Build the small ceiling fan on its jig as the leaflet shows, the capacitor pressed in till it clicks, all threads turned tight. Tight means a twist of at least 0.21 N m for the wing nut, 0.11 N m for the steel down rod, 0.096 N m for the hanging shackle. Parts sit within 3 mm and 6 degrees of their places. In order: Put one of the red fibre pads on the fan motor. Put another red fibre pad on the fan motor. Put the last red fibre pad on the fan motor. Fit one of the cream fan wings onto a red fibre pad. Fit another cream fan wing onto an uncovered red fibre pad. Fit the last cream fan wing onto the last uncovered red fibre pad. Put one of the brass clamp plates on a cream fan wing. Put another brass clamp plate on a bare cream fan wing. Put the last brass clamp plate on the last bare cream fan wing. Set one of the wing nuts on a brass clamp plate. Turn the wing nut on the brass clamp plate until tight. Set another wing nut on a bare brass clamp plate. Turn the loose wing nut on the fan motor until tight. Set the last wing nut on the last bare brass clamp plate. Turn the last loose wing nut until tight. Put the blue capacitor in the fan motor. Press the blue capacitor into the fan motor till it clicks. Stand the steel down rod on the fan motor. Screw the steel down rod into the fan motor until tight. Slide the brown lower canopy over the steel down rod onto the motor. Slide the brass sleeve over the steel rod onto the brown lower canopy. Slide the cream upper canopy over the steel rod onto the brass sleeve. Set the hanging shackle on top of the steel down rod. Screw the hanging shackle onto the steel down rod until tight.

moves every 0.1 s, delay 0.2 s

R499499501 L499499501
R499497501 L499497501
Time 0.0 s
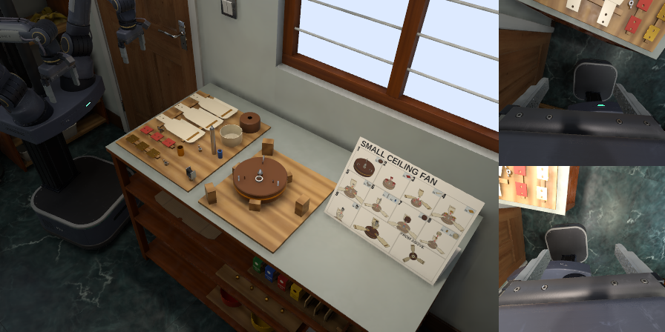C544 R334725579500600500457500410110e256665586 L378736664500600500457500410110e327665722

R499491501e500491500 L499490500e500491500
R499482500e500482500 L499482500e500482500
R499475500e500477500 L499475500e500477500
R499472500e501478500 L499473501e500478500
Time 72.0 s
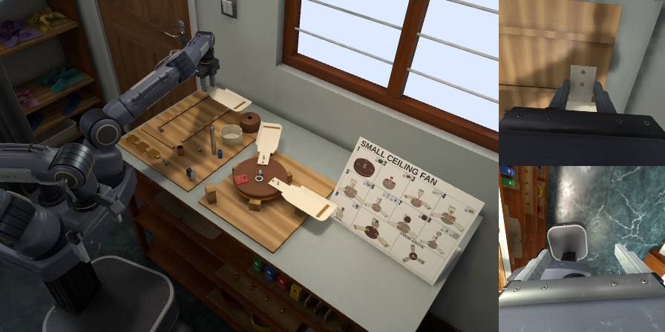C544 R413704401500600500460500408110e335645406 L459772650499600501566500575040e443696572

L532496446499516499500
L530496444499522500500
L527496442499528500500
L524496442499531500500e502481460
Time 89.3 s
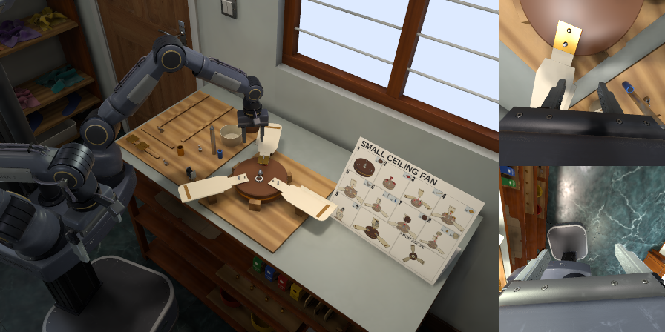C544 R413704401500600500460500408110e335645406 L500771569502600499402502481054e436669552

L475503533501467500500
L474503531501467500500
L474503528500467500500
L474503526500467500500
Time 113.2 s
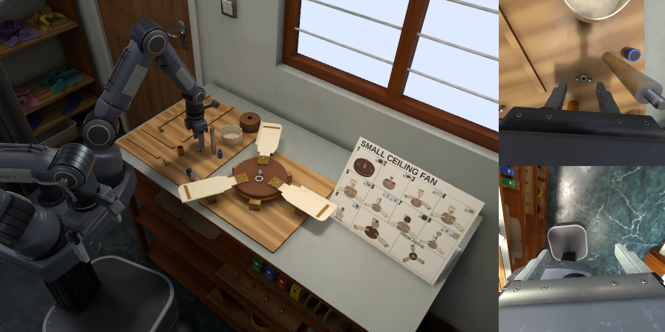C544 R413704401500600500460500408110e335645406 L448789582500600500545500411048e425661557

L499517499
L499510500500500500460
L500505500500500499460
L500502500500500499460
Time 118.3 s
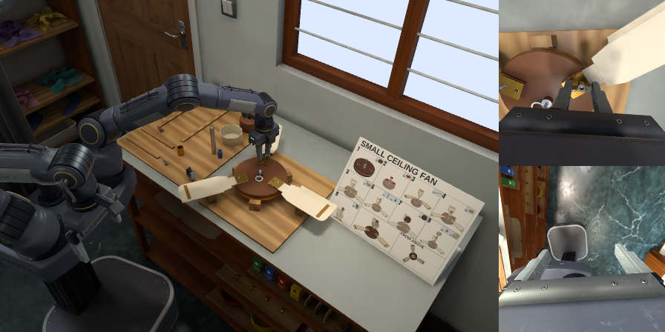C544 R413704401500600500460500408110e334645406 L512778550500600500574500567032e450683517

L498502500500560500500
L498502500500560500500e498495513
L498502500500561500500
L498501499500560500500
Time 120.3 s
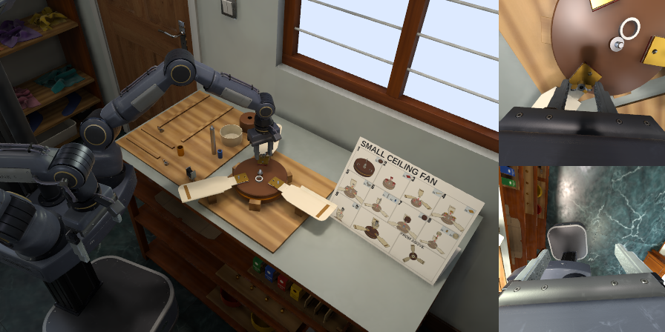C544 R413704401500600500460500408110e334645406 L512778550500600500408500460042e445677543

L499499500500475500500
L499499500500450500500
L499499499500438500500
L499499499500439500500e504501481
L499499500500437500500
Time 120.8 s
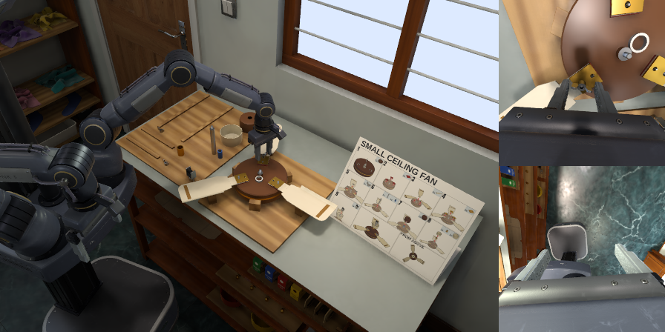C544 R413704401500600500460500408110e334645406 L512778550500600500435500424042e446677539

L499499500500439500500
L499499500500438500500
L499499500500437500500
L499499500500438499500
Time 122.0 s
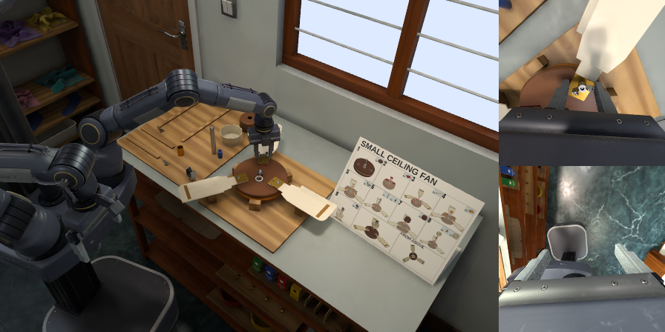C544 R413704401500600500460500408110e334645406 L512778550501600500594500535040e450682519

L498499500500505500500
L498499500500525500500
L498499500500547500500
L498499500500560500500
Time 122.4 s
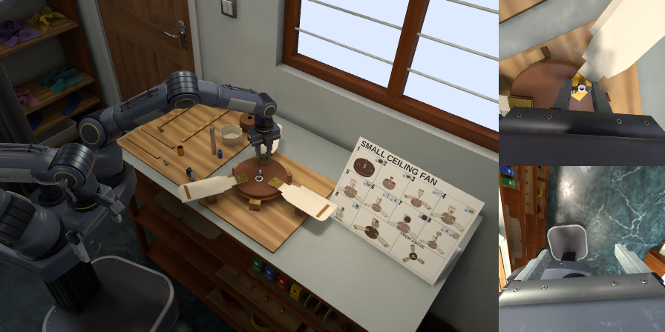C544 R413704401500600500460500408110e334645406 L512778550501600500596499527032e449682520

L498499500500564500500
L498499500500562500500
L498499500500562500500e498497513
L497499500500563500500
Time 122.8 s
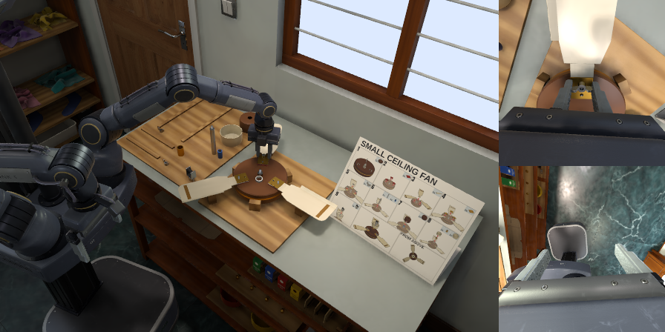C544 R413704401500600500460500408110e334645406 L512778550501600500583499444032e448679527

L497499500500563500500
L497499500500563500500
L497499500501563500500
L497499500501563500500
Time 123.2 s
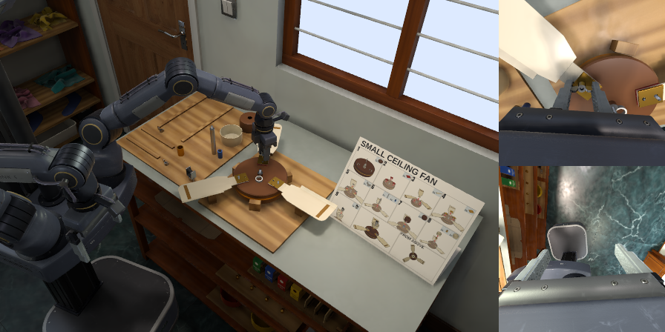C544 R413704401500600500460500408110e334645406 L512778549501600499509499400032e447678533

L497499501501563500500
L497499501501563500500
L497499501501559500510
L497499501501539500500
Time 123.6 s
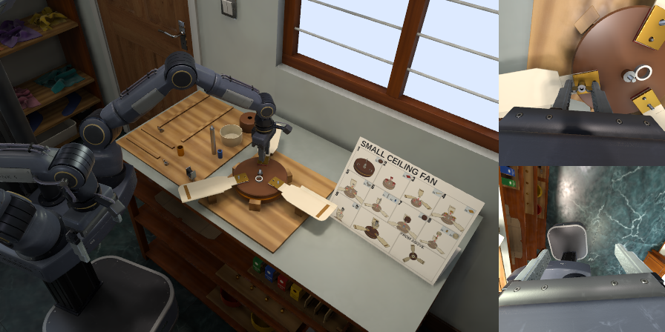C544 R413704401500600500460500408110e334645406 L512778549501600499428500430032e446677540

L498499501501517500500
hold
hold
L499499500
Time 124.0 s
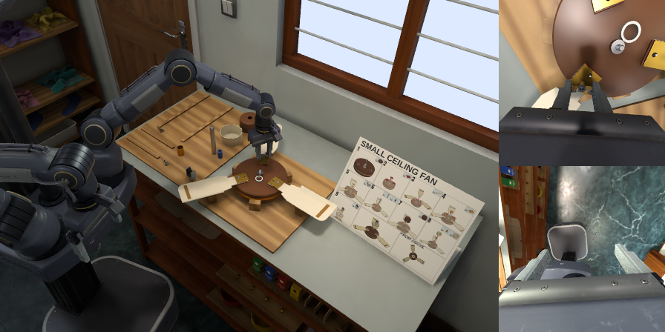C544 R413704401500600500460500408110e334645406 L512778550500600500408500460042e446677543

hold
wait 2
L499499500499478500500
L499499500499455500500
L499499500500444500500e503500482
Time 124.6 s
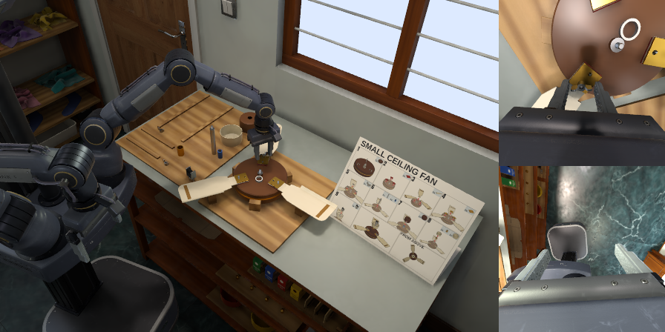C544 R413704401500600500460500408110e334645406 L512778550501600500409500458042e446677542

L499499500500443500500
L499499499500443500500
L499499500500443500500
L499499500500444500500
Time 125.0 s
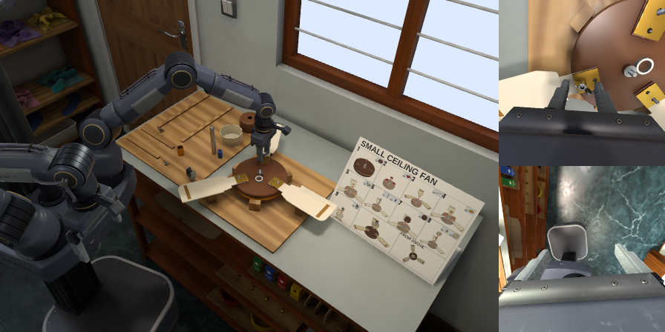C544 R413704401500600500460500408110e334645406 L512778550501600500467500406042e447677536

L499499500500443500500
L499499500500444500500
L499499500500444500500
L499499500500444499500
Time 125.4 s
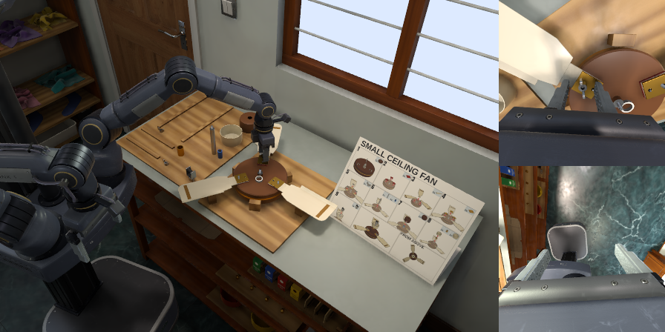C544 R413704401500600500460500408110e334645406 L512778550500600500554500416042e448678530

L499499500500443499500e503506483
L499499500499444500500
L499499500499444500500
L498499500500444500500
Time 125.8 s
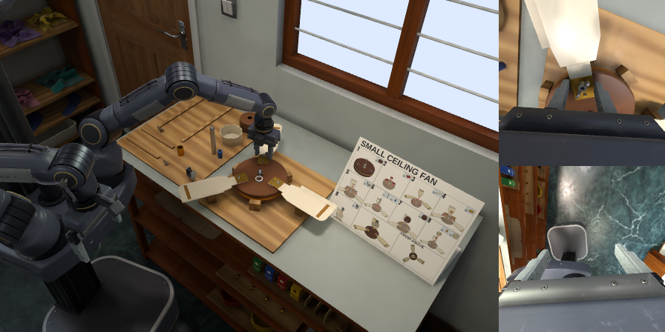C544 R413704401500600500460500408110e334645406 L512778550501600500596499472042e449680523

L498499500500447500460
L499499500500465500460
L499499500500486500460
hold
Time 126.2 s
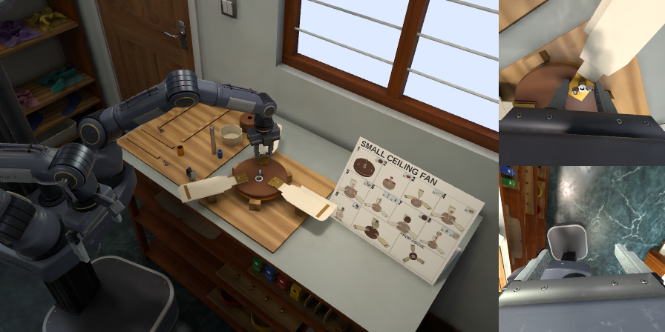C544 R413704401500600500460500408110e334645406 L512778550501600500588500548042e450682519

hold
L498499500500500500490
L498499500500504500490
L498499500500525500490
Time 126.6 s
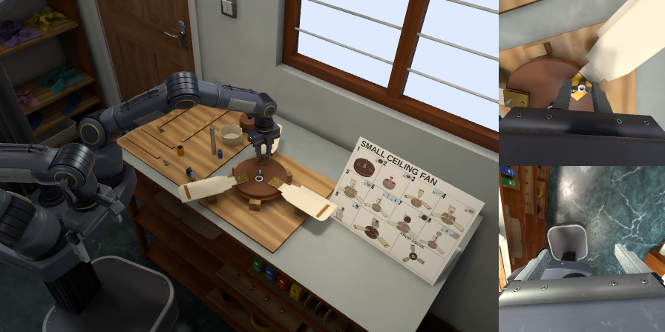C544 R413704401500600500460500408110e334645406 L512778550501600500587500550032e450682519

L498499500500548500500e499496509
L498500500500561500500
L498499500500562500500
L498499500500563500500
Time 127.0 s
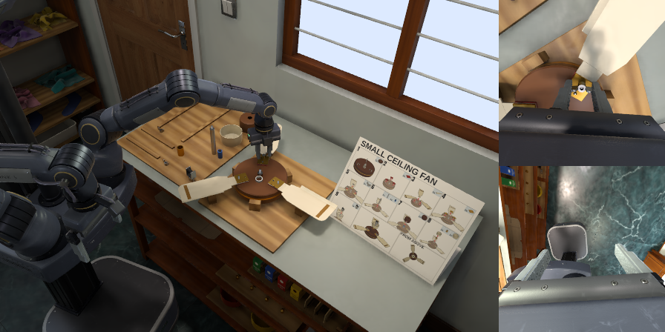C544 R413704401500600500460500408110e334645406 L512778550501600500600499508032e449681522

L498499500500564500500
L497499500500564500500
L497499500500564500500
L497499500500562500500
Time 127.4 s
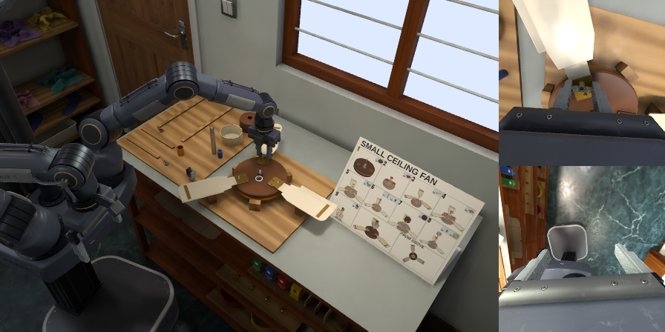C544 R413704401500600500460500408110e334645406 L512778550501600500568499427032e448678529

L497499500500564500500
L497499500501563500500
L497499501501564500500e498500513
L497499501501563500500
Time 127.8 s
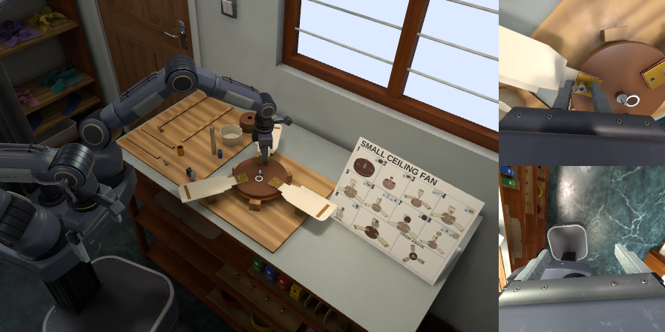C544 R413704401500600500460500408110e334645406 L512778549501600499474500403032e447677537

L497499501501559500510
L497499501501539500500
L497499501501518500500
hold
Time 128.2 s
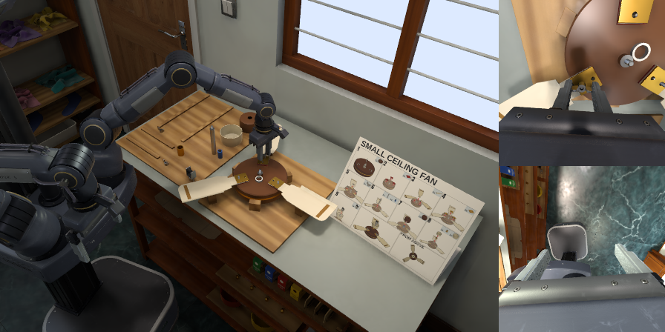C544 R413704401500600500460500408110e334645406 L512778549501600499417500445032e446677542

L498499501
hold
hold
hold
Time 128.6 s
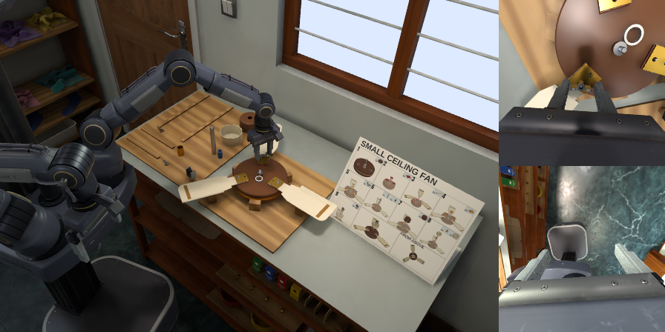C544 R413704401500600500460500408110e334645406 L512778550500600500413500451042e446677542

hold
L499499500500476500500
L499499500499451500500
L499499499499438500500
L499499500500437500500
L499499500500438500500
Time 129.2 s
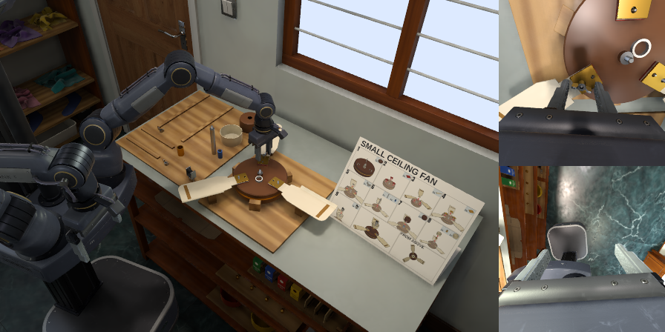C544 R413704401500600500460500408110e334645406 L512778550500600499442500418042e446677538

L499499500500438500500
L499499500500438500500e504503480
L499499500500438500500
L499499500500439500500
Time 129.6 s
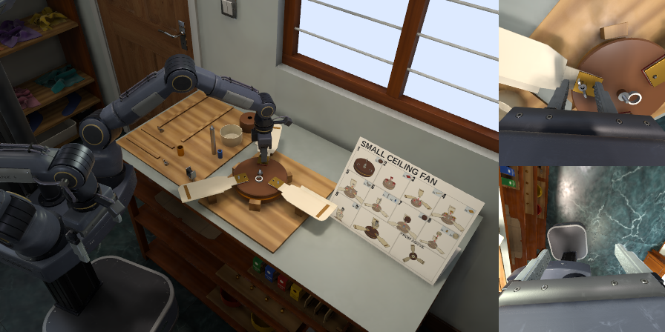C544 R413704401500600500460500408110e334645406 L512778550501600500540499408042e447678531

L499499500500437500500
L499499500500438500500
L499499500500437500500
L499499500500438499500
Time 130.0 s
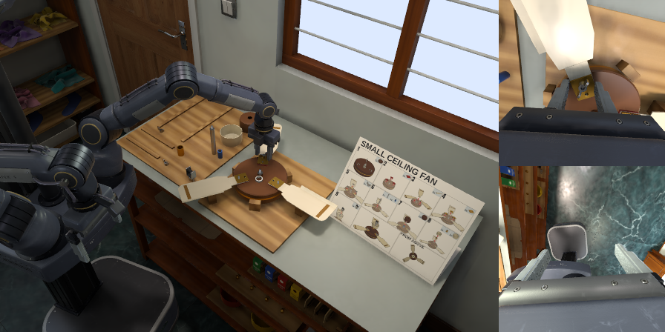C544 R413704401500600500460500408110e334645406 L512778550500600500596500473042e449680524

L499499500500443499460
L499499500500463500460e502507489
L499499500500485500460
L499499500
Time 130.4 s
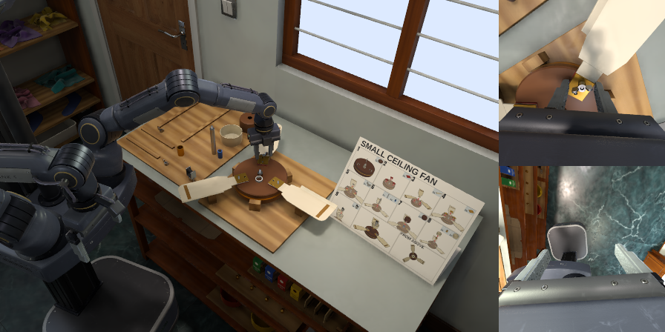C544 R413704401500600500460500408110e334645406 L512778550501600500590499543042e450682519

hold
L498499500500500500490
L498499500500504500490
L498499500500525500490
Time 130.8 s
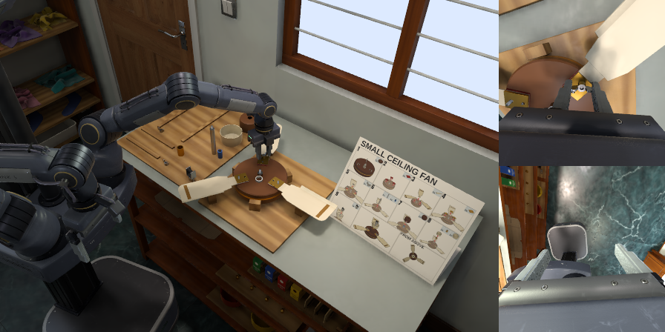C544 R413704401500600500460500408110e334645406 L512778550501600500587499548032e450683518

L498499500500548500500
L498499500500561500500
L498499500500563500500
L498499500500562500500e498496514
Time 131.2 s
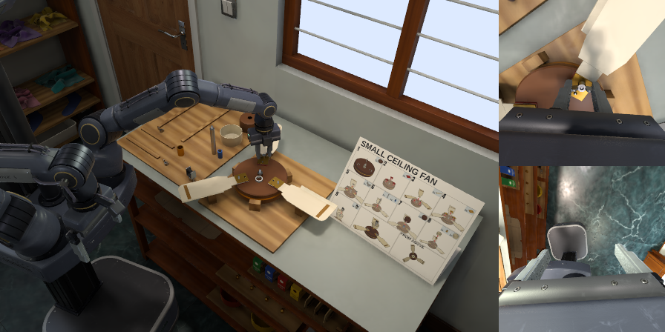C544 R413704401500600500460500408110e334645406 L512778550501600500600499494032e449680523

L498499500500563500500
L498499500500563500500
L497499500500564500500
L497499500500564500500
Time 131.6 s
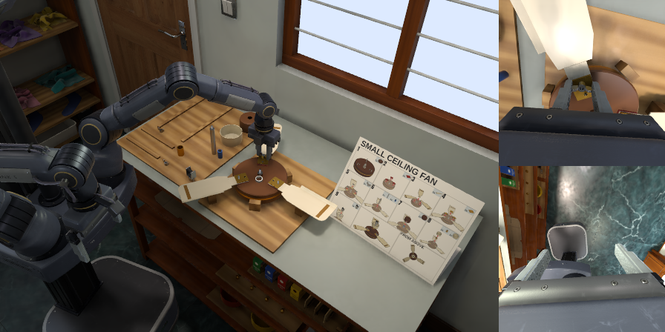C544 R413704401500600500460500408110e334645406 L512778550501600500568499426032e448678529

L497499500501564500500
L497499501501563500500
L497499501501563500500
L497499501501562500500
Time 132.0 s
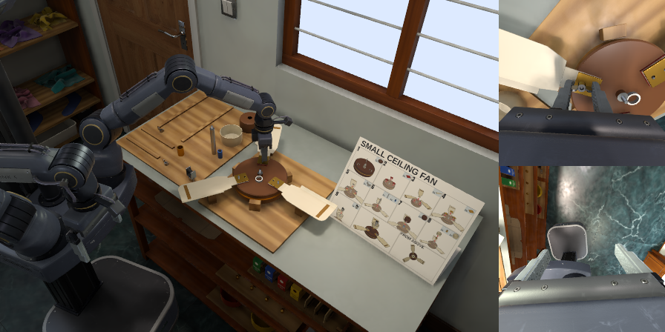C544 R413704401500600500460500408110e334645406 L512778549501600499472500404032e446677537

L497499501501559500510
L498499501501540500500e500501506
L498499501501517500500
L498499501501505500500
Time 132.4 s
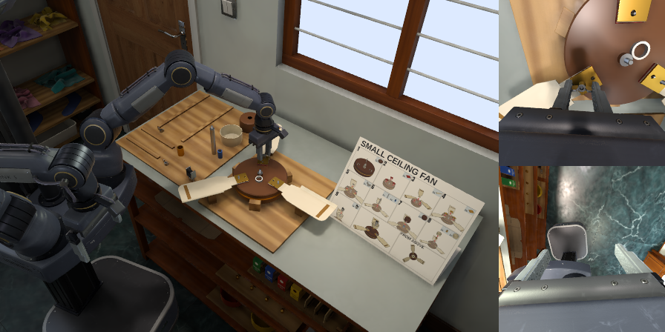C544 R413704401500600500460500408110e334645406 L512778549501600499415500447032e446677542

hold
hold
hold
hold
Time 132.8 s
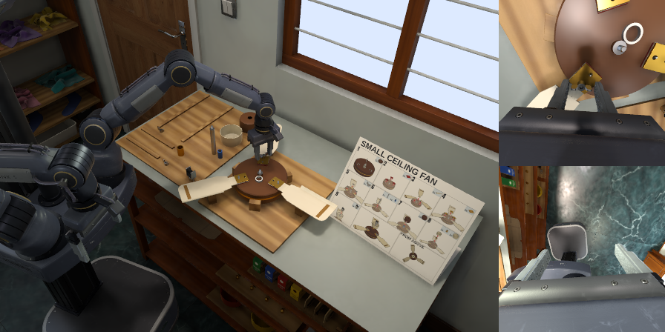C544 R413704401500600500460500408110e334645406 L512778550500600500411500454042e446677542

hold
L499499500500475499500
L499499500500450500500
L499499499500439500500
L499499500500437500500
L498499500499438500500
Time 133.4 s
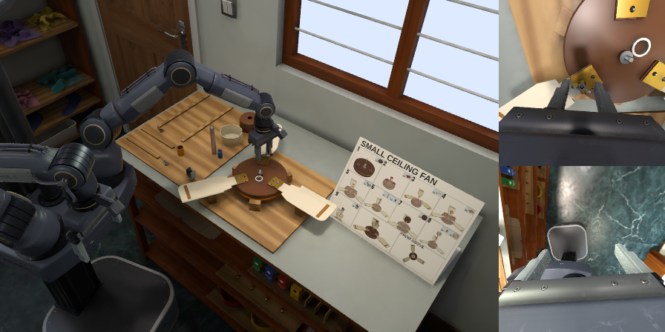C544 R413704401500600500460500408110e334645406 L512778550500600500450500413042e446677538

L498499500499438500500
L499499500500437500500
L499499500500438500500e504505480
L499499500500438500500
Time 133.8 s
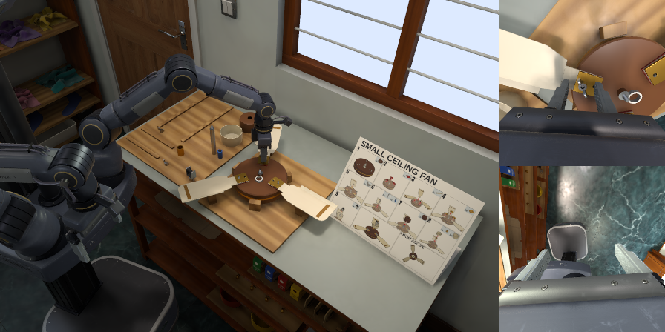C544 R413704401500600500460500408110e334645406 L512778550501600500537499407042e447678532

L499499500500438500500
L499499500500437500500
L499499500500437500500
L499499500500438500500
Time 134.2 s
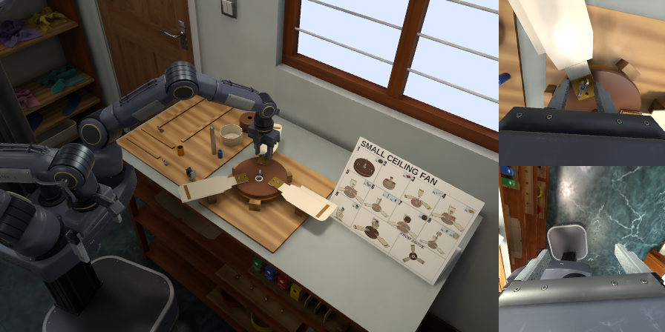C544 R413704401500600500460500408110e334645406 L512778550500600500592500460042e449680524

L499499500500442499460
L499499500500463499460
L499499500500485500460
hold
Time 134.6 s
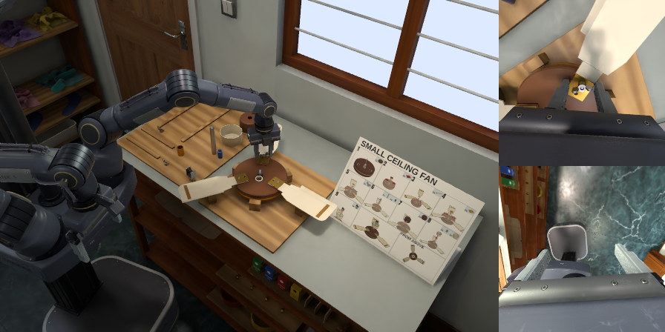C544 R413704401500600500460500408110e334645406 L512778550501600500590499545042e449682519

L499500500500500500466
hold
L498500500500505500500
L498500500500525500500
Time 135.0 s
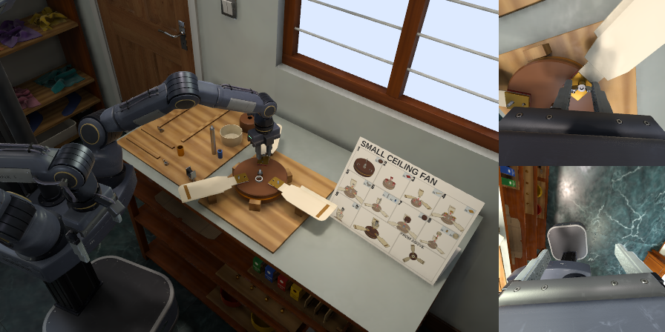C544 R413704401500600500460500408110e334645406 L512778550501600500588499547032e450682519

L498500500500548500500e499496509
L498500500500560500500
L498500500500562500500
L498500500500563500500
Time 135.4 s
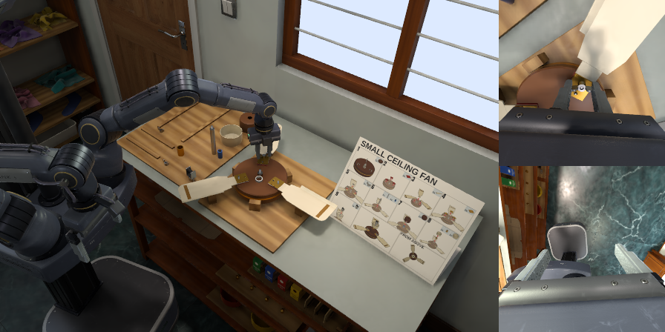C544 R413704401500600500460500408110e334645406 L512778550501600500600499504032e449681522

L498500500500563500500
L498500500500564500500
L497500500500563500500
L497500500500563500500
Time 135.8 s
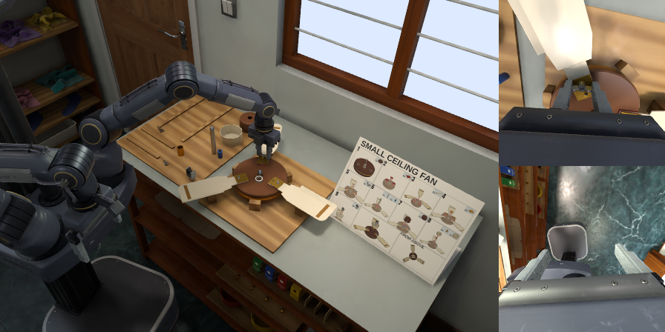C544 R413704401500600500460500408110e334645406 L512778550501600500565499424032e448678530

L497500500501564500500
L497500500501564500500e498500513
L497500501501564500500
L497500501501563500500
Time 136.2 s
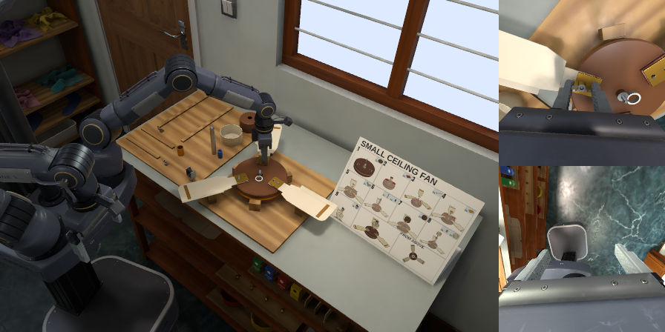C544 R413704401500600500460500408110e334645406 L512778549501600499482499402032e446677536

L497500501501559500510
L498499501501540500500
L498499501501517500500
hold
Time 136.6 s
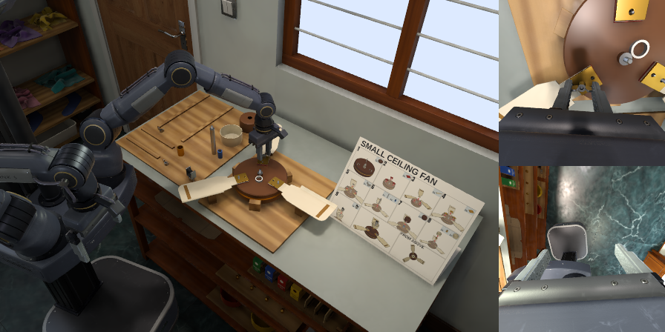C544 R413704401500600500460500408110e334645406 L512778549501600499414500448032e446678542

hold
L499499501
hold
hold
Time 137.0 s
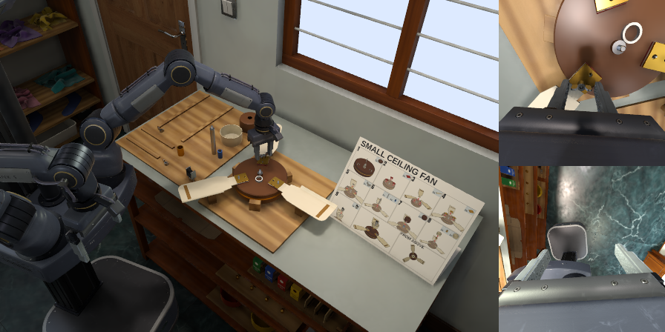C544 R413704401500600500460500408110e334645406 L512778550500600500411500455042e446677542

hold
L499499500500476500500
L499499500500451500500
L499499499500439500500
L499499499500439500500
L499499499500439500500
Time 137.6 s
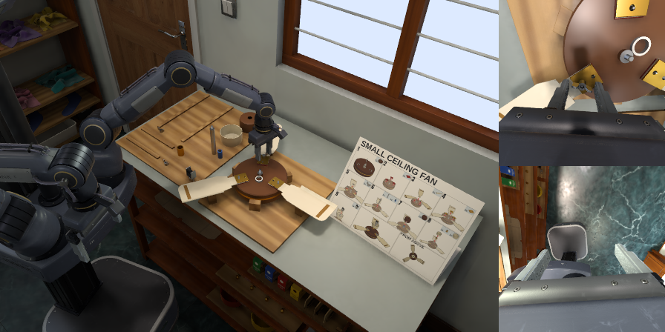C544 R413704401500600500460500408110e334645406 L512778550500600500449500414042e446677538

L499499500500437500500e504503480
L499499500500438500500
L499499500500438499500
L499499500500439499500
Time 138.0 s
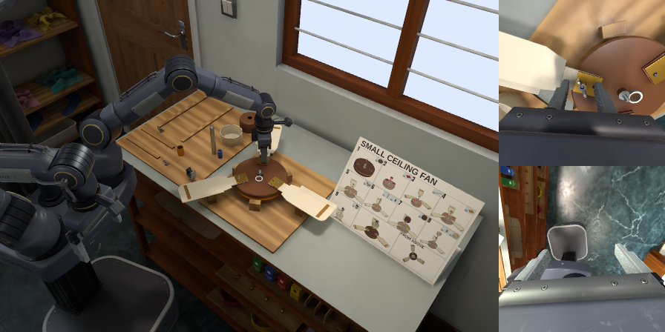C544 R413704401500600500460500408110e334645406 L512778550500600500535500406042e448678531

L499499500499437500500
L499499500499437500500
L499499500500437500500
L498499500500439500500
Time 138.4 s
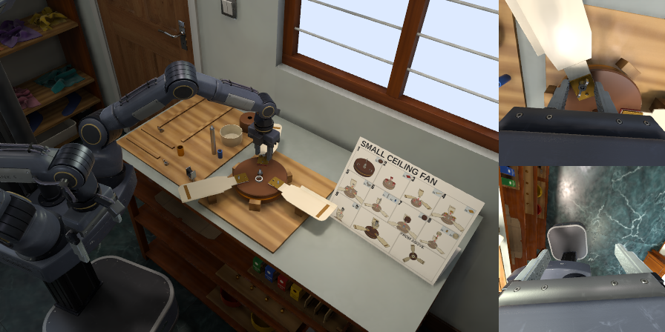C544 R413704401500600500460500408110e334645406 L512778550501600499595499469042e449680525

L499499500500443500460e504509483
L499499500500463500460
L499500500500485500460
hold
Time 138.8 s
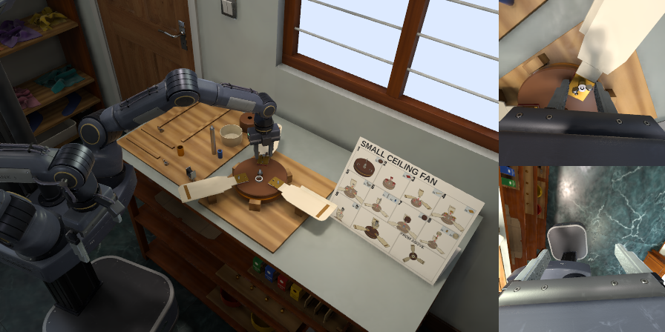C544 R413704401500600500460500408110e334645406 L512778550500600500592500540042e450683518

hold
hold
L499499500500500500462
hold
